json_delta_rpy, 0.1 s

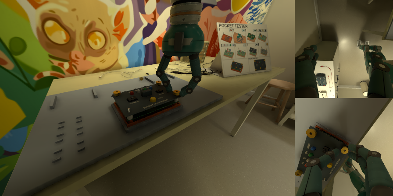R 358 -253 77, -3 -2 -100, -83 -55 4, 21, tips 0 -20 145, 12 19 146, -12 19 146. L 338 506 386, 0 0 -100, 0 -100 0, 126, tips 0 75 145, 12 -74 147, -12 -74 147. Base. Head -31 31. Camera 174 -47 205, 73 -44 -51, -52 -86 0

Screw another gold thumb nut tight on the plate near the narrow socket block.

{"right": {"position": {"x": -0.5, "y": 0.3, "z": -0.4}, "rotation": {"roll": 0.0, "pitch": 0.0, "yaw": 11.2}, "grip": 0.18}}
